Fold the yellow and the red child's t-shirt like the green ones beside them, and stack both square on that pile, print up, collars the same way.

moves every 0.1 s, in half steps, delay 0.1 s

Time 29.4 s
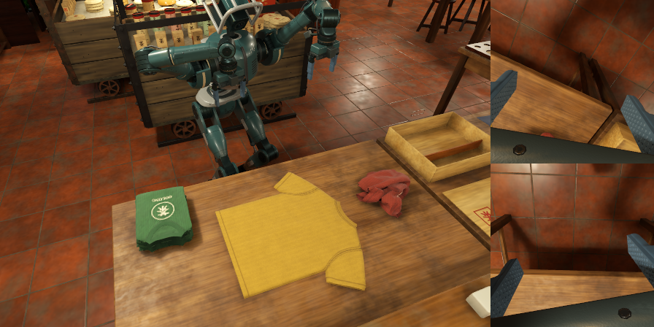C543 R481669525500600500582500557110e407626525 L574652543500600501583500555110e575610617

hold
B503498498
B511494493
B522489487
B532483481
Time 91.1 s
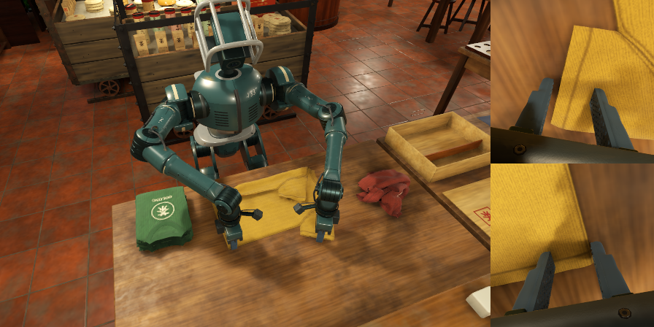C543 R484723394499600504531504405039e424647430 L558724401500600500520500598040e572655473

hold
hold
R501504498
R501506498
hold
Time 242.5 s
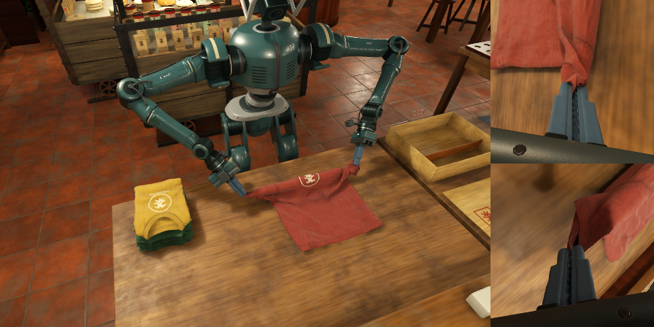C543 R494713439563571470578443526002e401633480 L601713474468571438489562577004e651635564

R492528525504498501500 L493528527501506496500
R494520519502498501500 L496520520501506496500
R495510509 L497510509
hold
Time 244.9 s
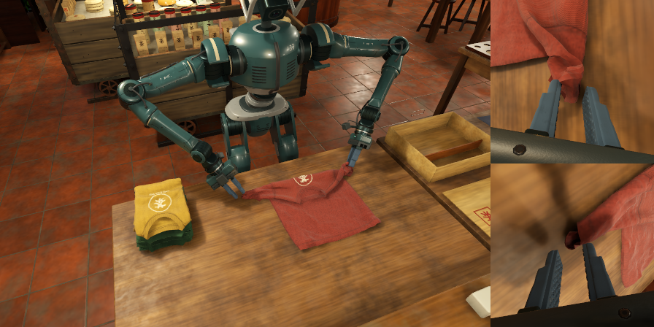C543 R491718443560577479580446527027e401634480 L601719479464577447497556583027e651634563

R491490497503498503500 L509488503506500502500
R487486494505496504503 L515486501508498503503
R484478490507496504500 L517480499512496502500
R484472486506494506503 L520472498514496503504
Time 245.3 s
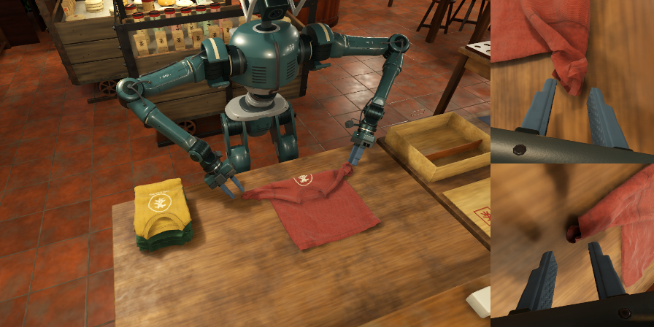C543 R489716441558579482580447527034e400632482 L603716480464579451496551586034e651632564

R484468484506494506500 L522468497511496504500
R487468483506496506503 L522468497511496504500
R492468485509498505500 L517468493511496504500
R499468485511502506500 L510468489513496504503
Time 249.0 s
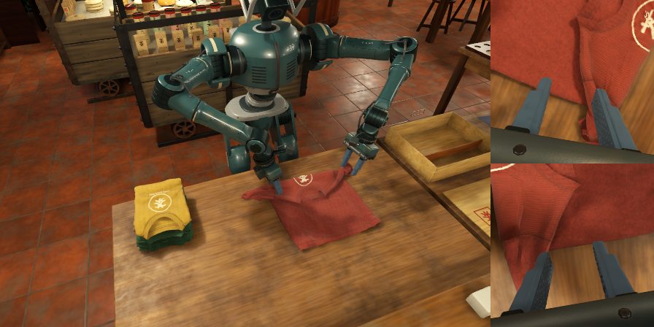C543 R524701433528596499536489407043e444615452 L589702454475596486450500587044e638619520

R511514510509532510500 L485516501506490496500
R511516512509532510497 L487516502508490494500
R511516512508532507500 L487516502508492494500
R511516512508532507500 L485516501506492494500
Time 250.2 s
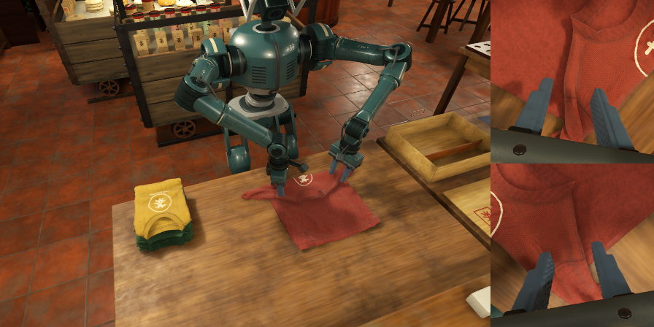C543 R529710440513599504477507403040e459616449 L581711455487599495436495576041e630620509

R500498500500500500500
hold
R500502500 L500502500
R502508501 L500506500
R502514501 L499514502e494498494
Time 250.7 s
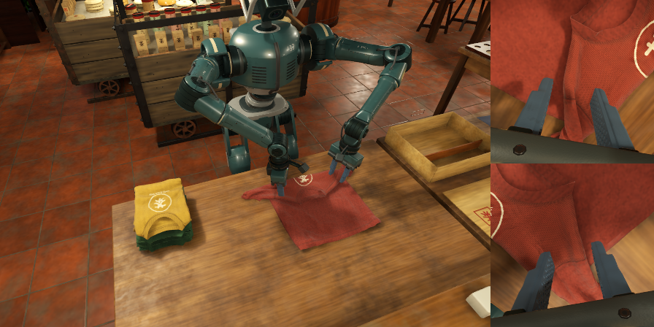C543 R530711440513599504477507403040e459616449 L581711455486599495436495576041e630620509

R502520501 L497518501e492504491
R500524500 L497520501
R502524501 L497524501
R502524501e503524497 L497526503501500498500
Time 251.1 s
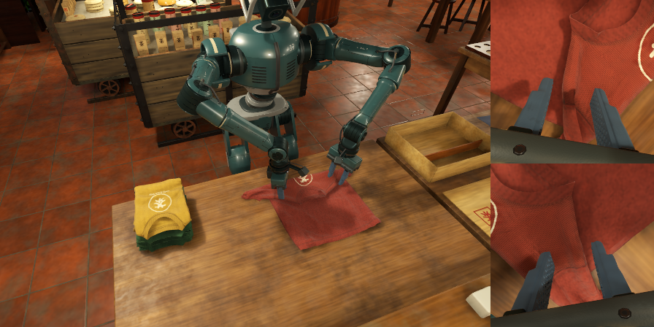C543 R530715440513599504477507403040e461619448 L580715455487599495436495576041e629622507

R502526501e497530497 L495526503
R503526499 L496524501
R502524501 L497524501
R501520503 L499520502
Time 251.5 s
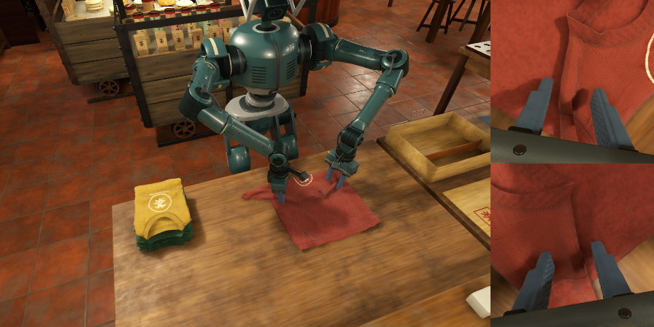C543 R530721441513599504477507403040e461624448 L579721456487599496436495576041e627625506

R500514500 L499514502
R500510500 L497508501
hold
L500502500
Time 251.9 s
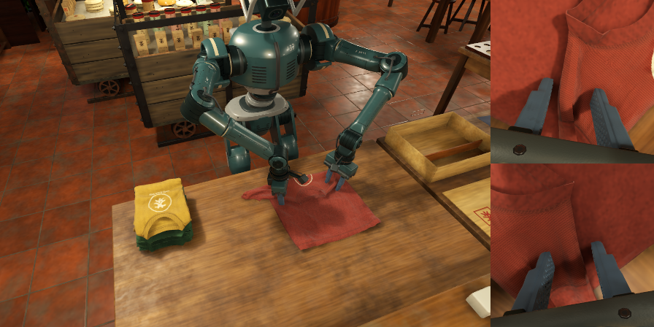C543 R530723441513599504477507403040e462626447 L579723456487599495436495576041e627626505

hold
hold
R502500501500500500495 L500500500500500500495
R501500503 L499500502
L499500502500500500495
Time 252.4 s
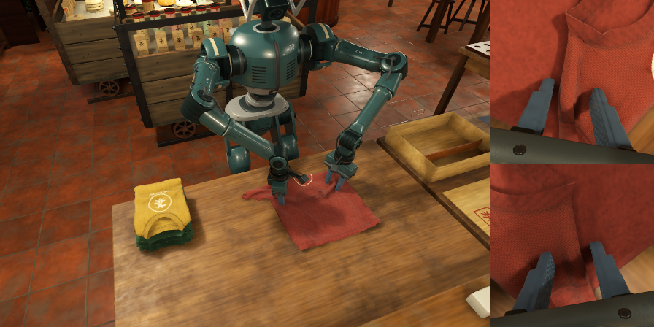C543 R531723441513599504477507403036e462626447 L579723456487599496436495576034e627626505

R501500503500500500495 L497500501500500500495
R501500504 L497500501500500500495
R501500504500500500495 L497500501500500500495
L499500502500500500495
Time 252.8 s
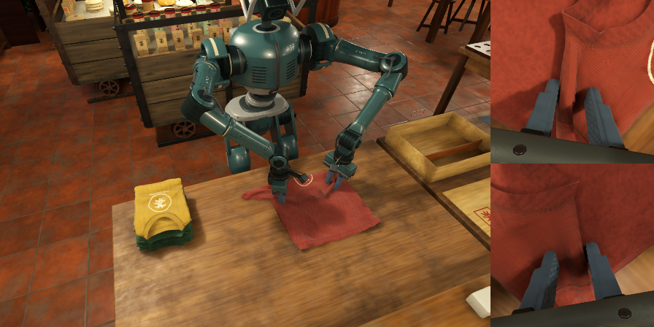C543 R531723442513599504477507403026e462625447 L579723456487599496436495576026e627626505

R501500503500500500495 L499500502500500500495
R501500504 L499500502500500500495
R501500504500500500495 L497500501500500500495
R501502504 L497500501500498500495
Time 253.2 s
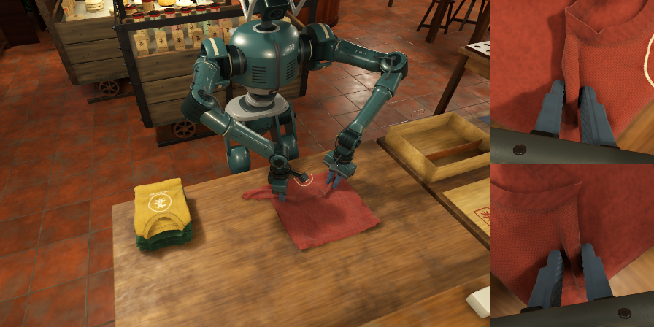C543 R531723442513599504477507403016e462625448 L578723457487599496436495576016e627626505

R501502503500500500495 L497500503500500500495
R501500503 L499500504500500500496
R501500503500500500497 L499500502500500500497
R501500504 L497500501
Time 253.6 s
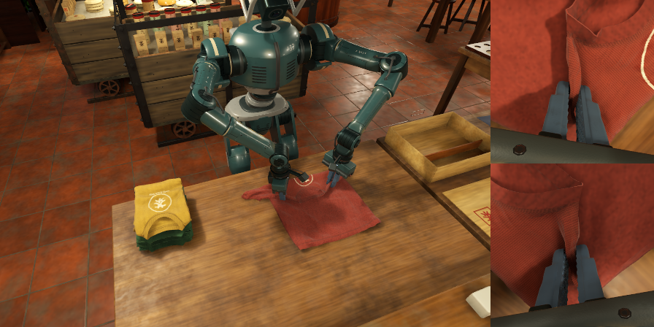C543 R531723443513599504477507403006e463625447 L578723457487599495435495576007e627626505

R501500504500500500497 L497500501500500500497
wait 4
R500500500500500500505 L500502500500500500505
hold
R500498500500498500500 L499498502
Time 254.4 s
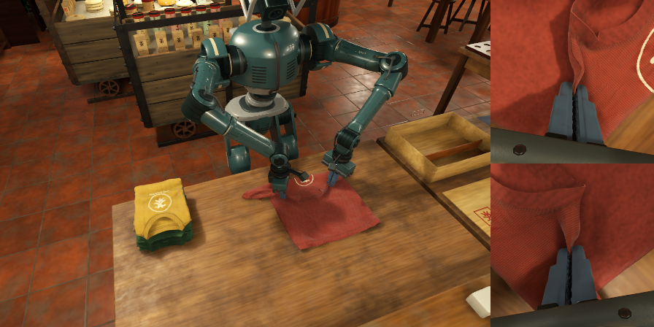C543 R531723443513599504477507403003e463625448 L578723457487599495435495576003e627626505

R499494502498496499500 L499492504498502499500
R498488506498494499500 L500488506498504499500
R497482508496490499500 L499484508496506499500
R499478508494488498500 L499480508496508499500e511494512
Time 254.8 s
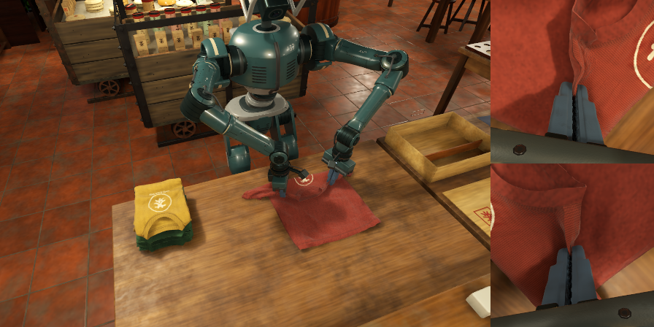C543 R531721444513599503482506402003e462623448 L577721459488599494438497578003e628624507

R499478510494488500500 L499478508496508499500e514498515
R497478508496488501500 L499478510496506499500e511498512
R497478508496488499500 L497480508496506499500e508490509
R497482508496492499500 L498484506496506499500e508492509
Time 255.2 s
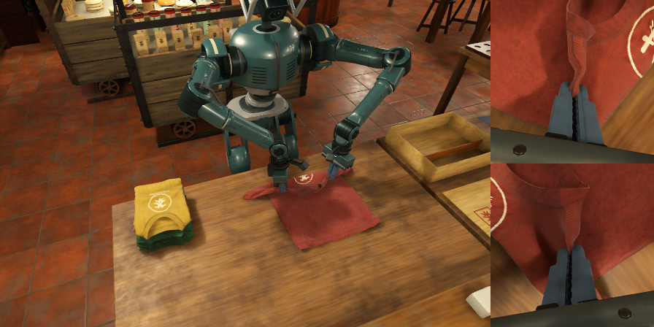C543 R531716446514599501491502400003e460619448 L577716460488599492442500581003e630623509

R498488506496494499500 L498488506
R499494504498496499500 L499492502498502499500
R500498500500498500500
L500500500
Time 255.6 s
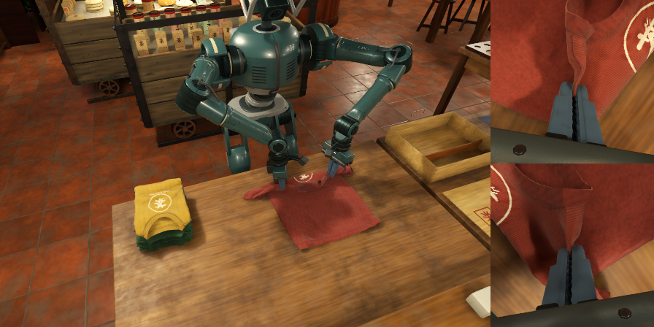C543 R530714447515599500494500400003e459618448 L577714461488599490443501582003e631622510

hold
hold
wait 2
R500494506498494499500 L500494506501504498500
R497488514496488501500 L497488514499508497500
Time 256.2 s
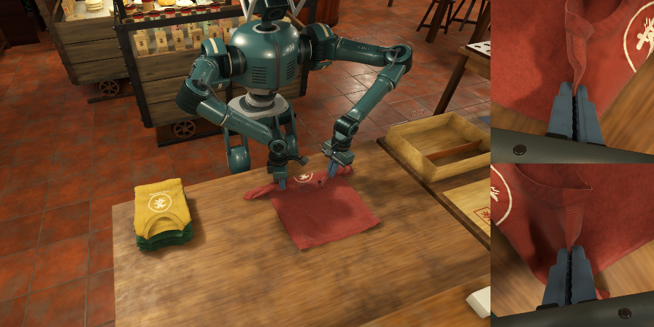C543 R530713448515599499497500400003e459618448 L577713462489599491445502584003e631621510

R495482521496484501500 L494484523496512499500
R494482525494480500500 L492482529494514498500
R494482530494478500500 L492482531495516496500
R493484534494476500500 L492484535495518496500
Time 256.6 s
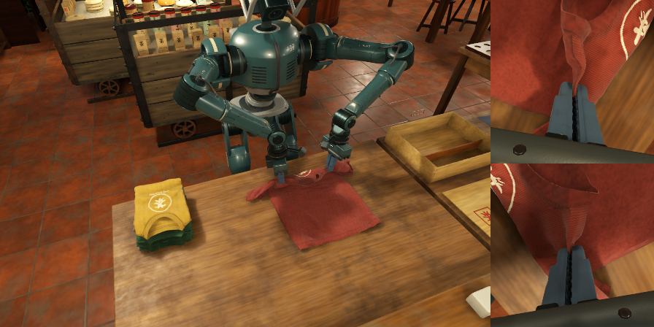C543 R529710453515599497510495401003e458614449 L575710467489599488453506588003e633619513

R490488537492474499500 L492488537495518496500
R490492535492474499500 L491492539495518496500
R492496537494476500500 L491496539495518496500
R491502539493478502500e492512497 L491502539495518496500
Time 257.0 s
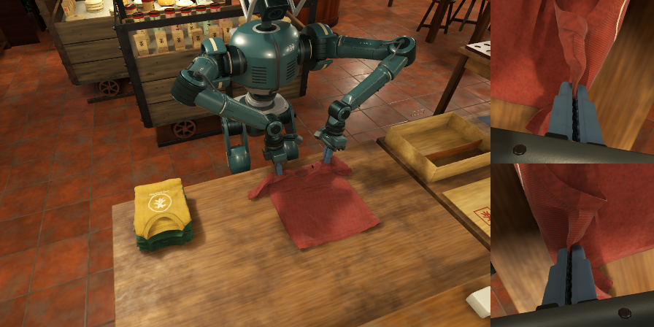C543 R527708462516598494531489405003e457612450 L573708477490598485468511594003e635617517

R490506541491478501500 L490506543496518494500e513518513
R490510541491478501500 L489510545494518494500e511522510
R490512543491478501500 L489512545493518496500e506514506
R490514541491478501500 L490516543493518496500e511524510
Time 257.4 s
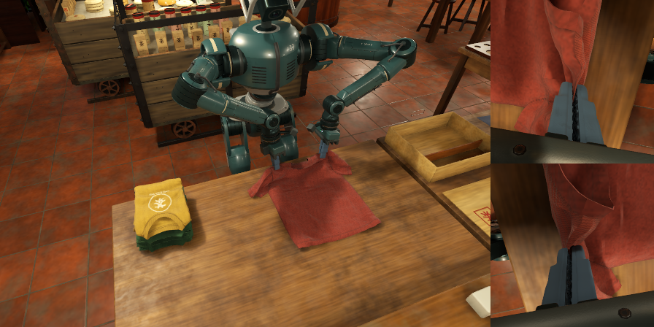C543 R525710471517598490546483413003e458614449 L571710486492598481481517597003e638620519

R490516537492478499500 L492516537496516494500e511536510
R490518535492480499500 L493516534496516494500
R492518531493482502500 L494518530495514496500
R493518527495484503500 L492520529497512497500
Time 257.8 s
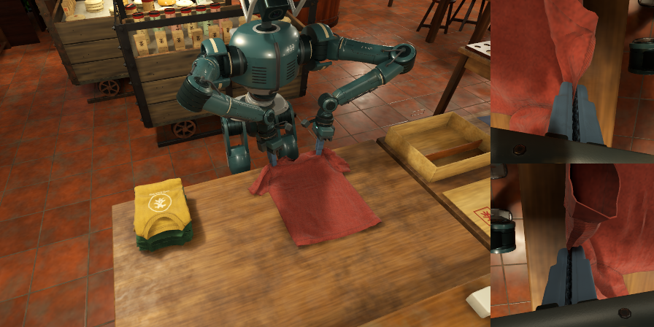C543 R523713478518597487557479420003e462617448 L569713493493597478491521597003e639626520

R494520523496486501500 L494520525497510497500e502530501
R493524521494486500500 L494522523497510497500
R494524519493488502500 L496524520497510497500e503534505
R495522515495490503500e508532496 L495522515497508497500e497532501
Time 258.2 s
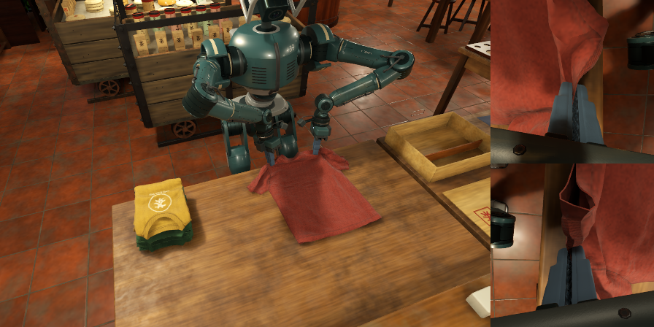C543 R521718482519597485565476428003e466622448 L568718498493597477500523597003e639633521

R496518511497490501500e495536496 L496518511499506497500e501526503
R497514508498492499500e492528499 L497514508e502522507
Re494512498 L501508504500502500500
L501502503498502499500
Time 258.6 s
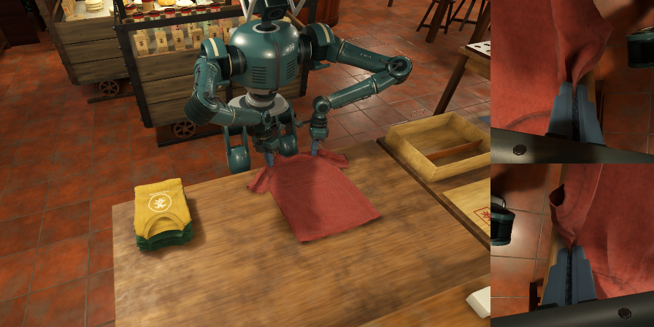C543 R521721484520597485569475432003e465627447 L567721500493597476503524597003e639637522

L500500500
hold
hold
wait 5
R498500499502500501510e493506502 L500500500502500501510
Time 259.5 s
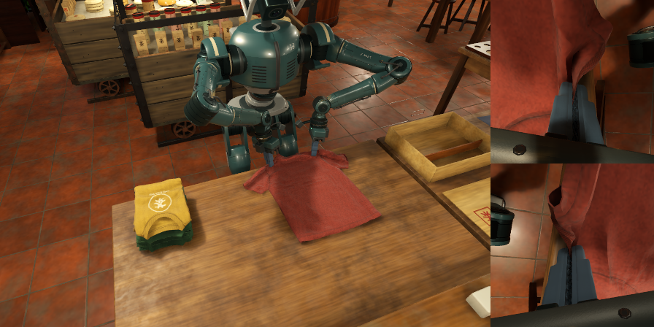C543 R521721484520597485569475432003e465627447 L567721500493597476503525597003e639637522

R498500499502500501507e485510499 L499500502504500501506
R499500502504500501500e491506501 L499500502504500501500
R499500502504500501506e496502501 L499500502504500501508
R497500503506500502500 L501500504506500502500
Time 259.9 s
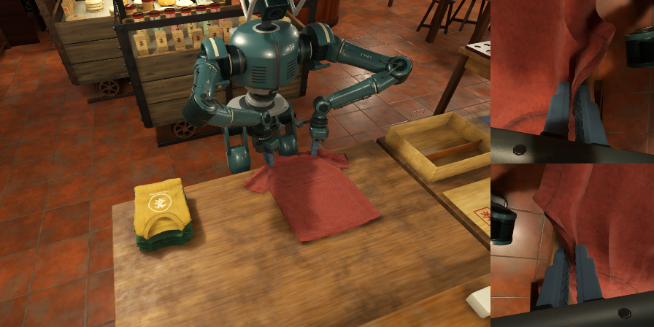C543 R521721484519597487569477431009e463629447 L567721500493597478503522597010e640637522

R496500505506500502510 L501498504506500502508
R496502507506500502500 L499500508506500502500
R496500507506500502500 L501500509506500502503
R493500508508500503500 L501500511508500503500
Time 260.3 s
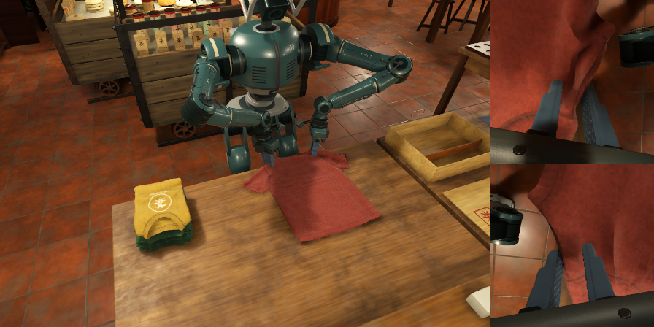C543 R520721486518598491569481430023e462628447 L567721501491598482503518598025e640636522

R492500512509500503500 L499500515509500503500
R489500515509500503500 L498502518509500503500
R485500518511500504503 L499502523511500504500
R485500518511500504500 L501500523511500504500
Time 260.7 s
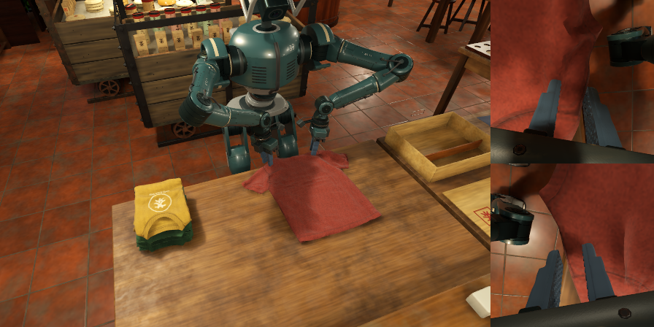C543 R518721488515599497569487429023e460628448 L567721505489599489503512599025e641635524

R487500515509500503500e480506502 L502498520509500503500e509502516
R488494504508502503500e472508503 L506494513508498503500e511506523
R491486497506504500500e467502504 L509486503505496504500e516498528
R495472490503506499500 L514472496501494503500
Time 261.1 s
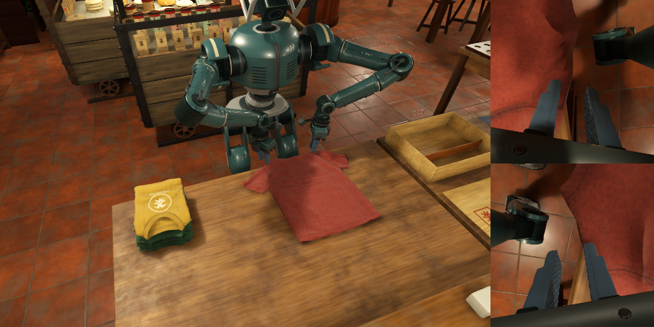C543 R515720490514599504569494428026e454628448 L568720508487599495501505600025e643636528

R494458485503508499500 L515458492499494502500
R496448480503508499500 L519450487499494502500
R497448478503508499500 L520448484501494503500
R498452476503508499500 L523450482501494504500
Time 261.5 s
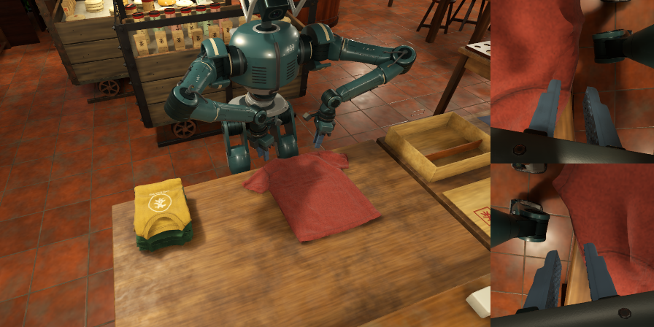C543 R514709486515599505564494423026e447621450 L572709506485599495496505600025e646629535

R497456472503508497506 L525456481501492504506
R496462467503510497500 L527462477501492503500
R494468462503512497509e463476517 L530468474501490503511
R494470454503514497500 L532470467501490504500
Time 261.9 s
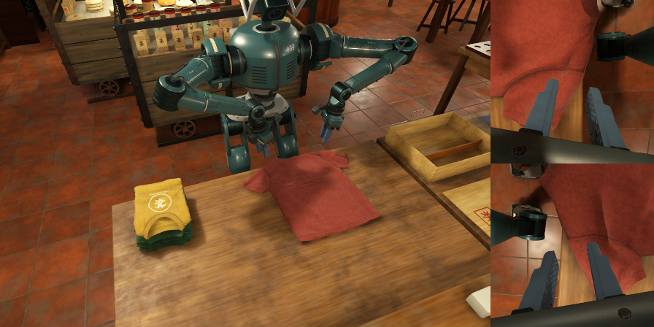C543 R513701480517598506559495419036e439615453 L577702501483598494491504599036e648625543

R495470446504514499505 L539470460501490504506
R494472437504514499500 L543472453501490504500
R496472431503514497506 L545474448501490504505e498486506
R496474423503514497500 L549474441501488504500
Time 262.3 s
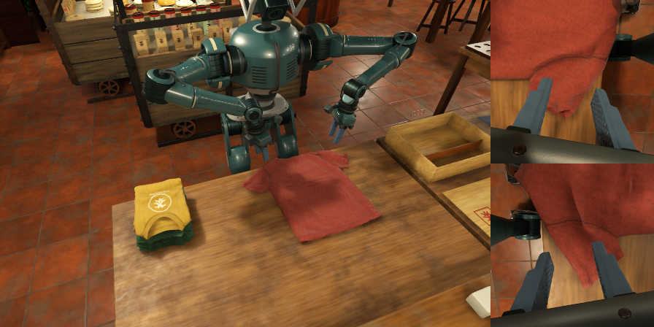C543 R512695468519598507550496413046e431613457 L586695492480598493483503598047e649623547

R494474418505514497505 L551474435501490503505
R496476412505514497500e490496505 L555476432501490503500
R496480406503514497505e500496500 L558478427501490504505
R497482408503512499500 L558482429501490504500
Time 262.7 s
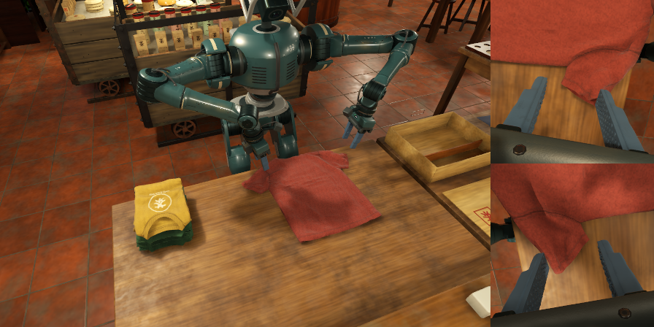C543 R511689446523597508539498408058e429613458 L599689476477597492474501597058e648621544

R495484414503512499500 L555486432501490503500
R497488427503510499500 L545488441501492503500
R497492446503508499500 L531490458499496502500
R499496470 L518496479
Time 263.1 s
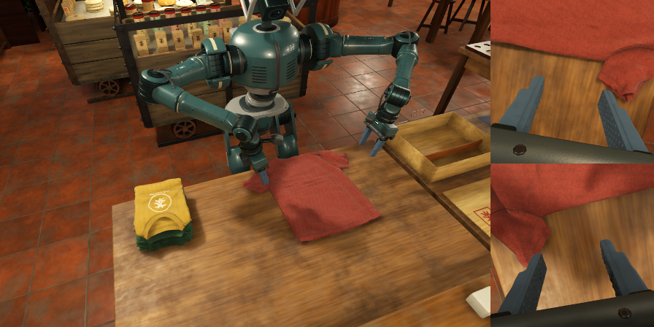C543 R511687430524597509532500405058e431615457 L609687463475597492469500595058e647621538

R499498491498500499503 L506500494498498499503
R500500500
R500500500500500500500
hold
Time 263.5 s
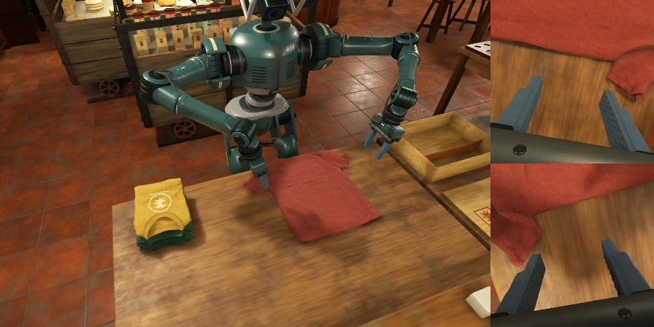C543 R510686429524597508532500405061e431615456 L610687463475597491468500595061e647621538

hold
hold
R499504502 L500504500
R500516500e502512501 L500516500e499512497
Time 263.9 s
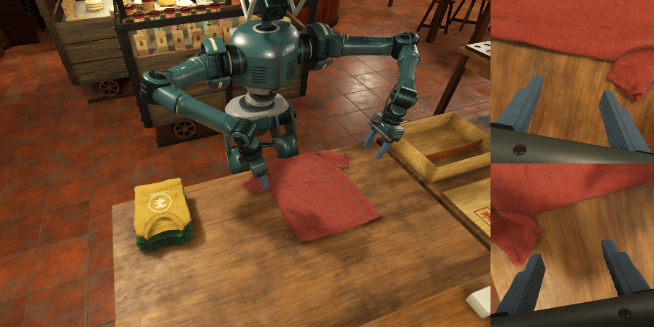C543 R510687429524597508532500405061e431615456 L610687462476597491468501595061e647621538

R500532500e502528501 L500532500e499530497
R500544500e500542500 L500544500e501542498
R500548500e500542500 L500548500e501542498
R500548500e500544500 L500548500e499542497
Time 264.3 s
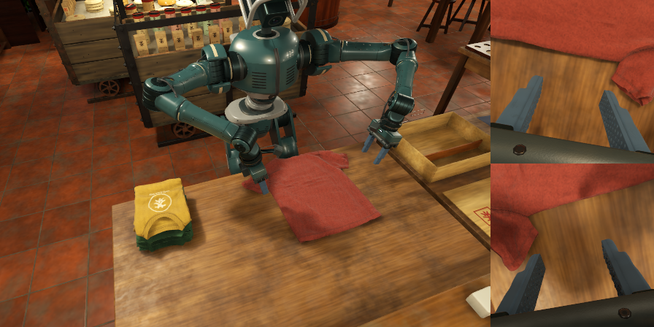C543 R510697429524597508532500405061e432622456 L610697463476597491468500595061e647629537

R500544500e500544500 L500544500e501544498
R500538500e500540500 L500538500e500540500
R500538500e500538500 L500540500e500540500
R500538500e500538500 L500538500e500540500
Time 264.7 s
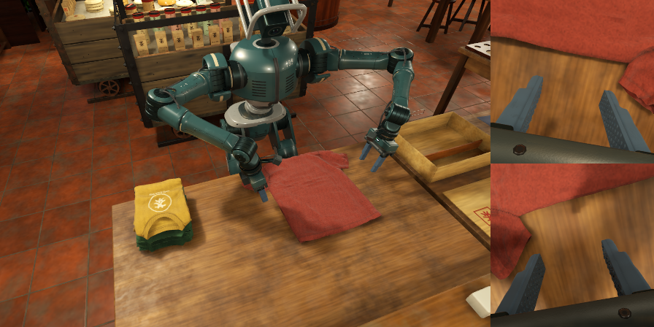C543 R510706429524597508532500405061e432631456 L610706463476597491468500595061e647638537

R500532500e499536502 L500530500e500536500
R500516500e499524502 L500514500e500524500
R500504500
L500500500
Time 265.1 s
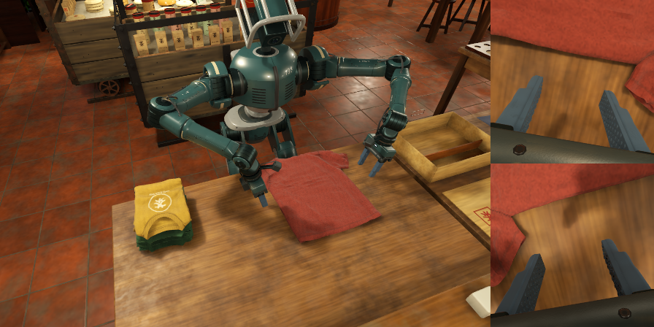C543 R510709429524597508532500405061e431637456 L610709462476597491468501595061e647643538

hold
hold
R512502515499500502503 L485502506501500498503
R525502532499500504509 L466502512503500497510
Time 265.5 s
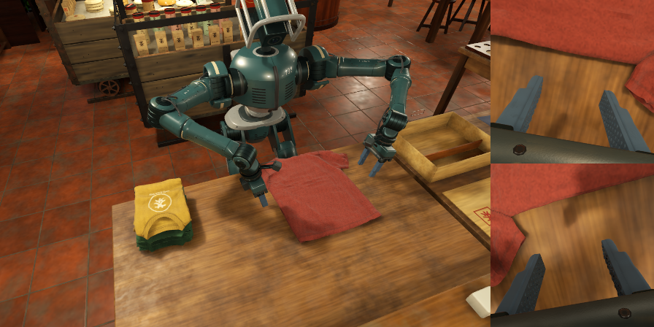C543 R511709430524597508532500405063e432636456 L609709463476597491468500595064e646643537

R538502549498500506500 L447502518502500494500
R546504558498500506508 L438504521502500494508
R549506561496500505500 L435504525502500494500
R549506563497498508508 L433506524503500492507
